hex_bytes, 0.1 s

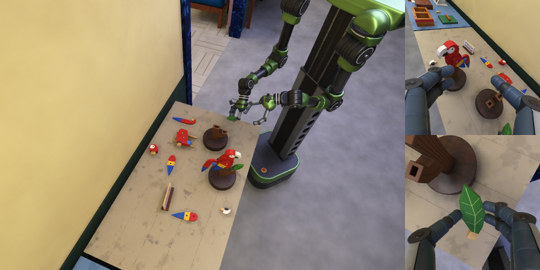R 234 1226 1013, -33 93 -14, -19 8 98, 32, tips 0 -25 145, 12 24 146, -12 25 146. L 279 969 805, -74 50 -45, -58 -13 81, 59, tips 0 39 145, 12 -38 147, -12 -38 147. Base. Camera 1366, 2 82 58, 100 -2 0

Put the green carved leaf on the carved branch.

83F7D17BE84489A76CDC7800800800800800800800800800800800800800800800880800800800800800800800800800800800800
